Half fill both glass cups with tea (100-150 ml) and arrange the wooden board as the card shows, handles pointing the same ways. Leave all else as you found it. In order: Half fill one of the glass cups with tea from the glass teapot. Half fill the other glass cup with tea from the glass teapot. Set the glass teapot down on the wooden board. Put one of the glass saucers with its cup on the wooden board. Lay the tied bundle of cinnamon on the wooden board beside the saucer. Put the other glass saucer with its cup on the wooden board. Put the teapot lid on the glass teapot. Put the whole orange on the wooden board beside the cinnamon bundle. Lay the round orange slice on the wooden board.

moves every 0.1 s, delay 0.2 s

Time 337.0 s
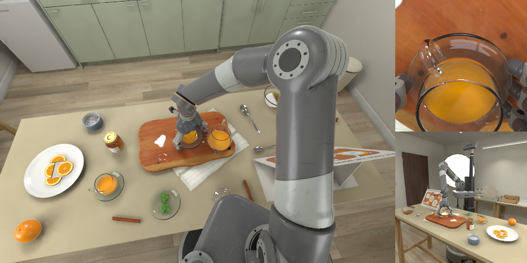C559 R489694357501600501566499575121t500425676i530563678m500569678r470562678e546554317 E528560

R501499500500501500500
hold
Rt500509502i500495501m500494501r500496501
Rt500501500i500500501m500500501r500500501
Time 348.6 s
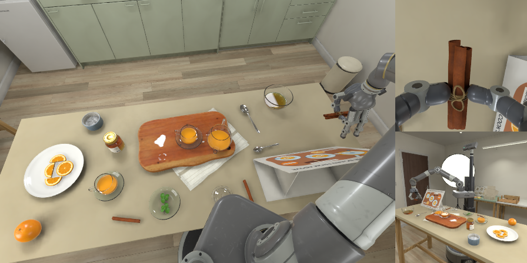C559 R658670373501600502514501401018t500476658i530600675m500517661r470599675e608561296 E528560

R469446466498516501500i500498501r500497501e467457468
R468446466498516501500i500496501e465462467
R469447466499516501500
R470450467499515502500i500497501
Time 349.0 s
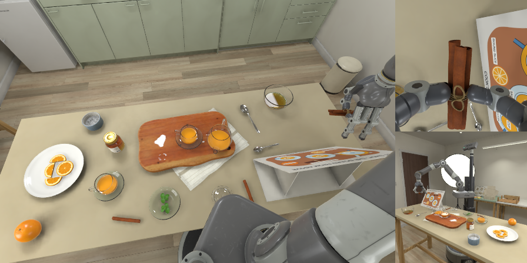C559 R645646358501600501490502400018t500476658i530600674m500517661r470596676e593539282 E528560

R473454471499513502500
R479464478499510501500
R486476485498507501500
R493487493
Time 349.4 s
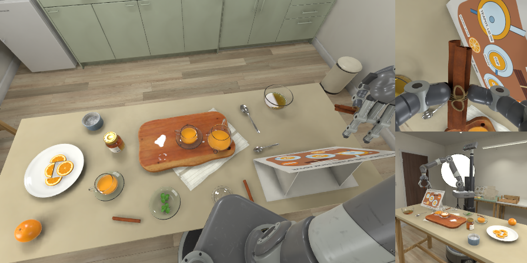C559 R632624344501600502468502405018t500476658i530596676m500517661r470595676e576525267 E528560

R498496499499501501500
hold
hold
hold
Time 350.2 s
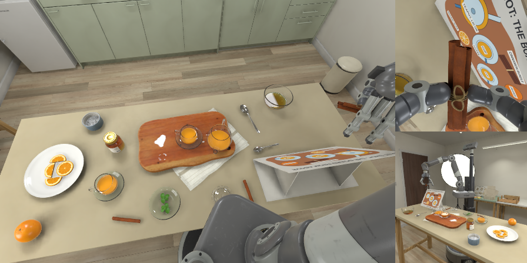C560 R628618340500600500462500408018t500476658i530595676m500517661r470595676e570523262 E528560

B464500486
B457501483
B451501480
B445501480
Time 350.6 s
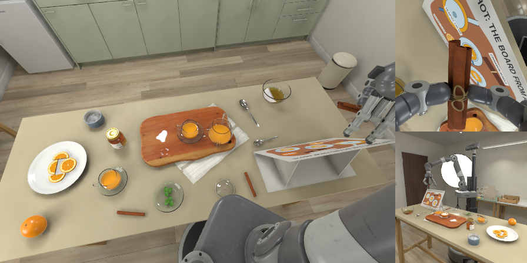C560 R628618340500600500462500408018t500476658i530595676m500517661r470595676e571523263 E528560

R500499498 B440501478
B436501476
B434502475
B432502474
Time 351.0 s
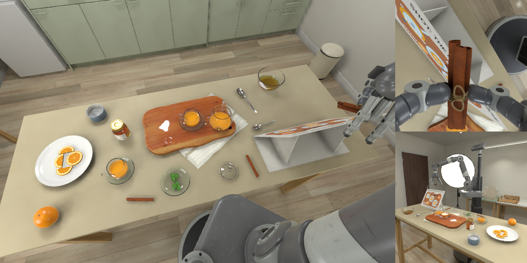C560 R628618339500600500462500408018t500476658i530595676m500517661r470595676e571523263 E528560

B431502475
B431502475
B433502476
B436501477
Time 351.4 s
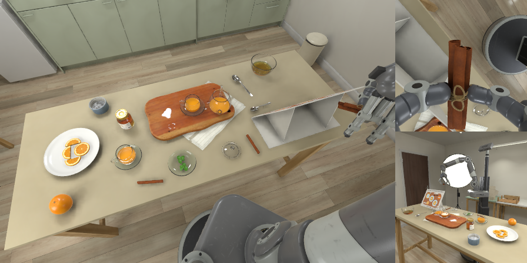C559 R628618339500600500462500408018t500476658i530595676m500517661r470595676e570523263 E528560

B441501478
B445501479
B451501481
R500500502 B457501484
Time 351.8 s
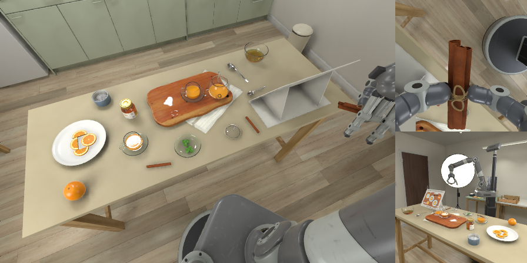C559 R628618340500600500462500408018t500476658i530595676m500517661r470595676e571523263 E528560

B465501487
R500501502 B473500491
B481500494
B490500496
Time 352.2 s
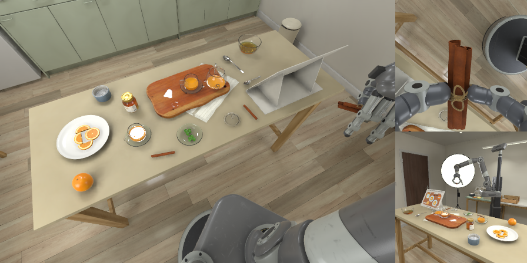C559 R628617340500600501462501408018t500476658i530595676m500517661r470595676e571523263 E528560

B498500499
B503500506
B507500516
B511501526
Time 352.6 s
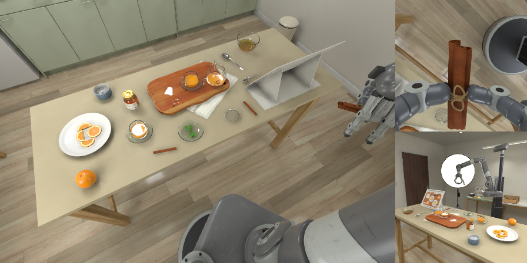C559 R628617340500600501462501408018t500476658i530595676m500517661r470595676e571523263 E528560

R499500501 B514501534
B517501541
B521501549
R499500500 B524501556
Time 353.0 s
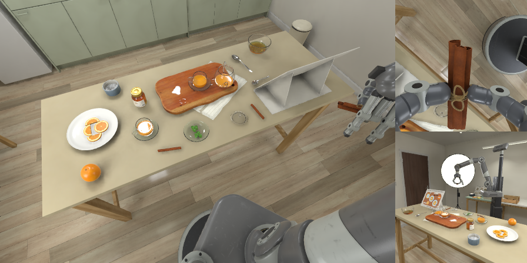C559 R628618340500600500462501408018t500476658i530595676m500517661r470595676e571523263 E528560

R499500501 B526502562
B528502568
R499499501 B530502571
B531502574
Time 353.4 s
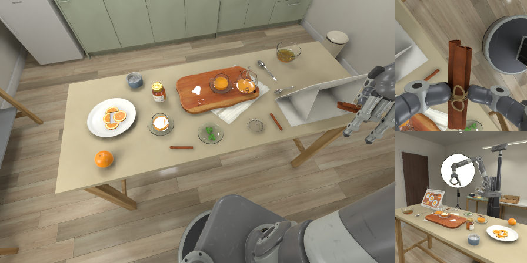C559 R627618340500600500462500408018t500476658i530595676m500517661r470595676e570523263 E528560

B532503578
R499500500 B532503580
B533503578
B532503576
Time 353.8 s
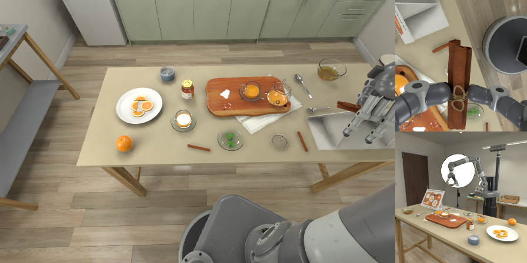C559 R627618340500600500462500408018t500476658i530595676m500517661r470595676e570523263 E528560

B531503575
B530503573
B529502568
B527502563
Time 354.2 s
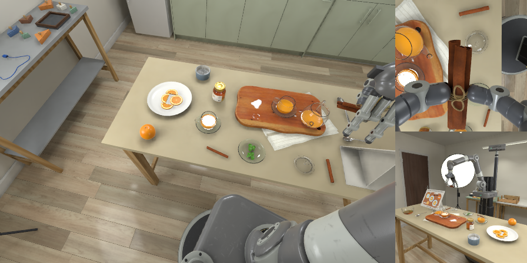C559 R627618340500600500462500408018t500476658i530595676m500517661r470595676e570523263 E528560

B524502559
R500500499 B521502552
B518501544
B515501537
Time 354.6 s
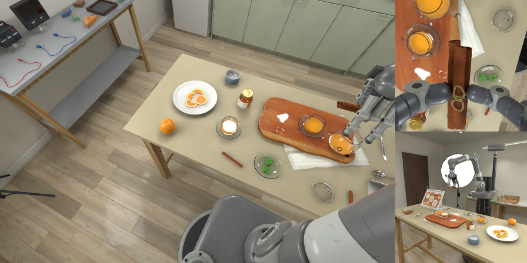C559 R627618340500600500462500408018t500476658i530595676m500517661r470595676e570523263 E528560

R501499499 B512501530
R500499499 B508501522
B504501512
R501500498
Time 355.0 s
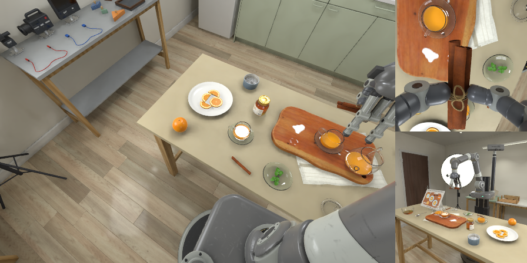C559 R627618340500600500462500408018t500476658i530595676m500517661r470595676e570523263 E528560

hold
hold
hold
R500510500 B500500500
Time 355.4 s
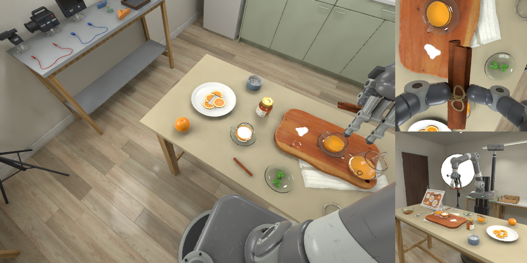C559 R628618340500600500462500408018t500476658i530595676m500517661r470595676e571523263 E528560

R500523500
R501539500
R500551500
R500560500
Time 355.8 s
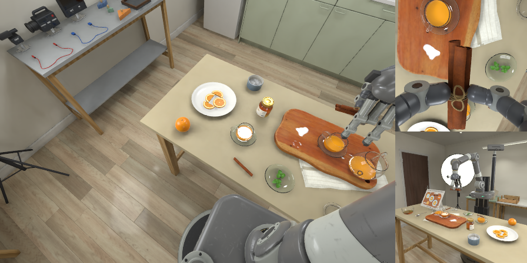C559 R628623340500600500462500408018t500476658i530595676m500517661r470595676e572524264 E528560

R500566499
R500568499
R500567500e526518521
R500567500e528522523
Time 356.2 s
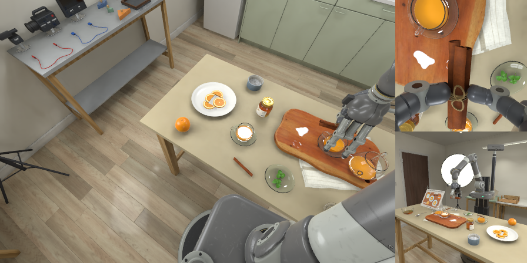C559 R628648340500600500462500408018t500476658i530595676m500517661r470595676e579528271 E528560

R500566499
R499559500e515524530
R499549500e505522531
R500536500e500516525
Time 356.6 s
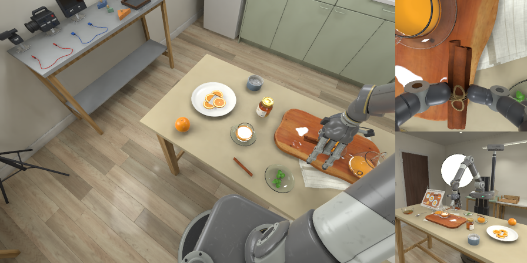C559 R628678340500600500462499408018t500476658i530595676m500517661r470595676e591538282 E528560

R500523499e499511518
R501514499501500499500e498507512
R500510500e498505508
hold
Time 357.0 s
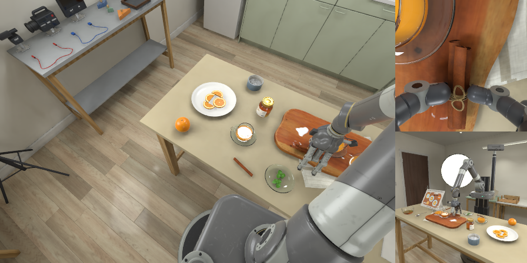C559 R628695339500600500462500408018t500476658i530595676m500517661r470595676e593546293 E528560

hold
hold
Rt500505498i500499500m500493497
Rt500502499i500499500m500498499
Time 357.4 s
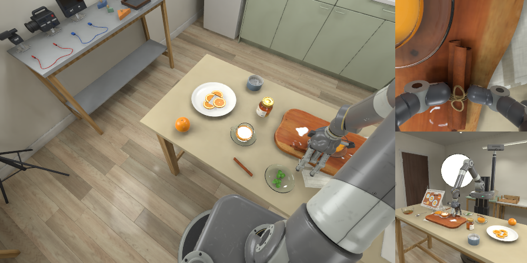C559 R628698340501600501461501408018t500475658i530595676m500517660r470595676e592547296 E528560

Rt500499500i500501500m500501500
Rt500498500i500501500m500502500
Rt500496500m500504500
Rt500495500m500505500
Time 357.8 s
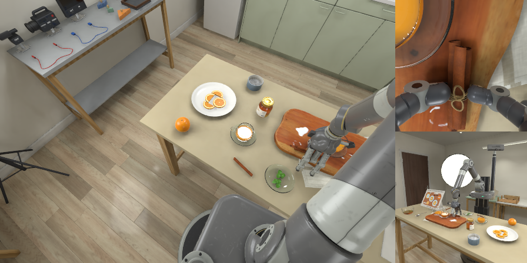C559 R628698340501600501462501408018t500475658i530595676m500517660r470595676e592547296 E528560

Rt500491500i500514492m500512500r500514492
Rt500494500i500517491r500517491
Rt500497500i500516490r500517490
Ri500515489r500514490
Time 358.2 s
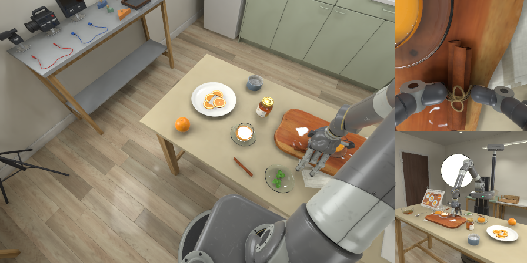C559 R628698340501600501461501408030t500470658i530599674m500523660r470598675e592547296 E528560

R500498500i500512490r500513490
R500489500i500509493
R498478500i500505496r500506496
R489471504500497500500
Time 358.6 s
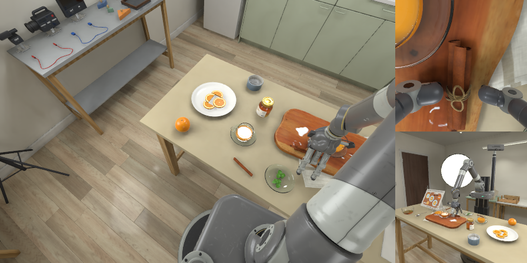C559 R628697340501600501461501408040t500467658i530619661m500531660r470619662e592547295 E528560

R476469510499494500500
R459471518499489500500
R446474524499485500500r500502498e472484494
R439478525499484501500
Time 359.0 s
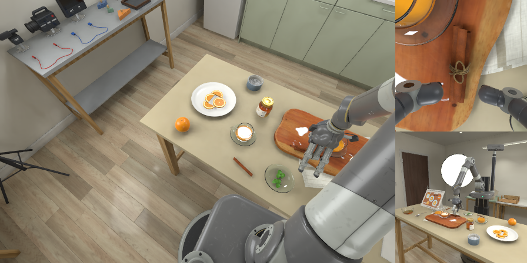C559 R623686342501600501466501406040t500467658i530624657m500531660r470623658e585540291 E528560

R438482526499483501500
R437485527499482500500
R436487527500483500500
R441488525500484501500
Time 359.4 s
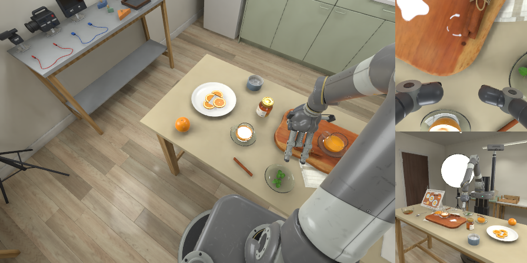C559 R597676352501600500490500401040t500467658i530624657m500531660r470623659e572534290 E528560

R448489522499486501500
R461492517499489501500e491502505
R474495511500493500500e496501503
R489498505
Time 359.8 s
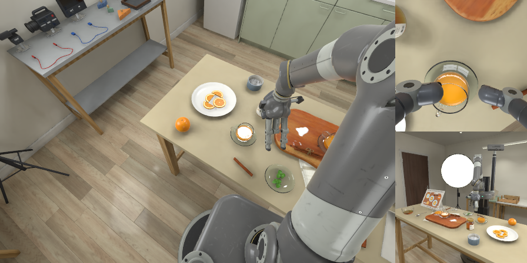C559 R571670363501600499514499401040t500467658i530624657m500531660r470623659e562533292 E528560

R497499501501499501500
hold
hold
hold
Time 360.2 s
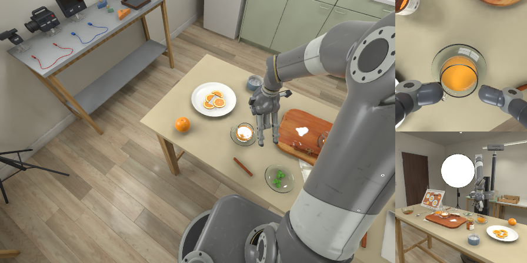C559 R564669366501600499521499402040t500467658i530624657m500531660r470623659e561534293 E528560

hold
R501500500
R502500500
hold
hold
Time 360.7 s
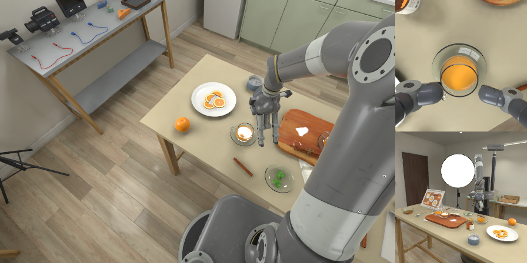C559 R564669366500600500521500402040t500467658i530624657m500531660r470623659e561534293 E528560

hold
Rt500498502i500499501m500502502r500501499
Rt500487512i500491508m500515512r500493506
Rt500467519i500479515m500537519r500483512
Rt500450515i500473517m500545515r500474516
R500500500t500456506i500477512m500537505
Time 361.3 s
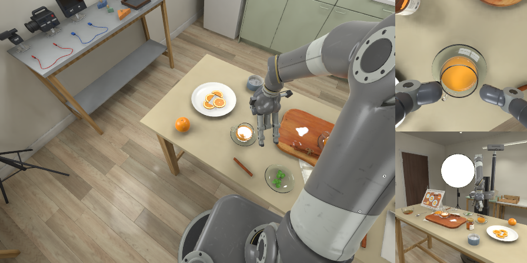C559 R564669366500600500521500402049t500463662i530622659m500536665r470621661e561534293 E528560

Rt500472499i500485507m500519500r500485507
Rt500487497i500493503m500512498r500492503
hold
hold
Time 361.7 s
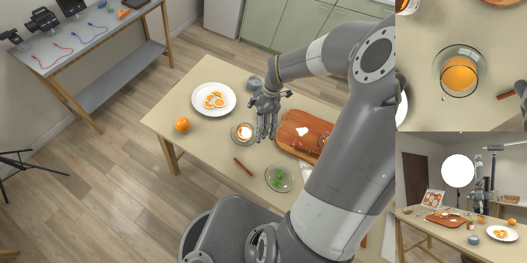C559 R564669366500600500521500402149t500412677i530593677m500584679r470595676e561534293 E528560

R493507498499501500500t500504500i500494501m500496500r500494501
R485516496499502500500t500505500i500494500r500495500
R481531496499502500500t500505500i500495500m500496500r500495500
R482544496499502500500t500504500i500496500m500496500r500496500e487517526
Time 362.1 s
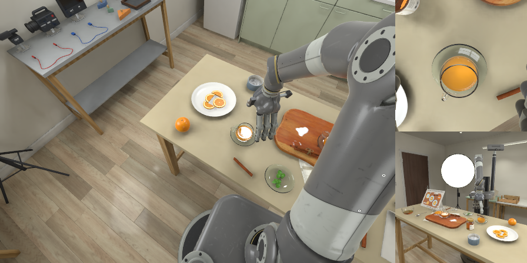C559 R563670366500600499520499402152t500409676i530589678m500589678r470589678e561534294 E528560

R489549498t500500501i500500501m500501500r500501500e480521529
R497545500t500503501i500498500m500499500r500499500e480521527
R500533499t500499500i500500499m500501500r500500499e485517521
R501522499t500503500i500498500m500498500r500498500e490512513
